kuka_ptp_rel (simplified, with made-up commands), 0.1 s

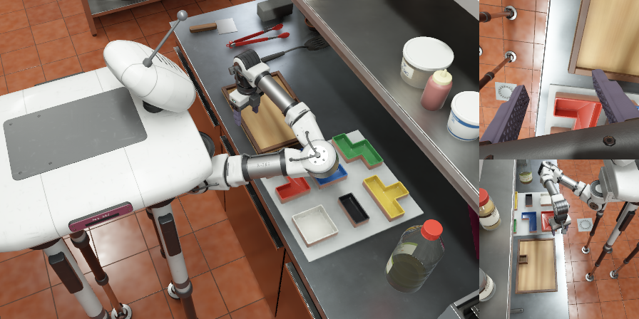R joints 34 103 -63 133 -62 99 -7, 487 183 179, 0 0 -100, 93 36 0, 69. Torso joints 629. Base. Camera 41 -814 1352, 24 56 -79, 92 -40 -1

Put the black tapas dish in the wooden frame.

PTP_REL {A1 5.39, A2 1.75, A3 -2.06, A4 0.28, A5 -0.33, A6 -2.48, A7 0.76}
SET_torso({t1 1.0})
